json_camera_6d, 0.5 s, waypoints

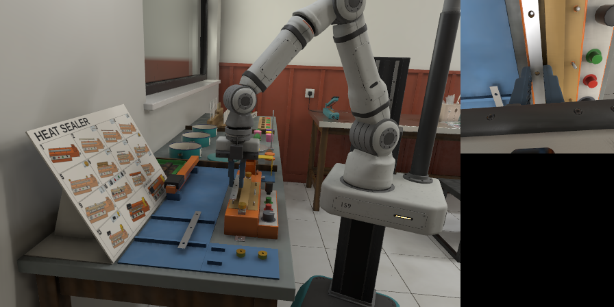R 17 78 891, -3 96 27, 99 6 -10, 15. Base. Camera 1201, 3 -96 -27
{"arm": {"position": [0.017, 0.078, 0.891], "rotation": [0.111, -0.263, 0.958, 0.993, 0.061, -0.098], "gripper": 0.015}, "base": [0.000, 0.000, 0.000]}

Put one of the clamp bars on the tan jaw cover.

{"arm": {"position": [0.014, 0.090, 0.894], "rotation": [0.111, -0.261, 0.959, 0.990, -0.059, -0.131], "gripper": 0.000}, "base": [0.000, 0.000, 0.000]}
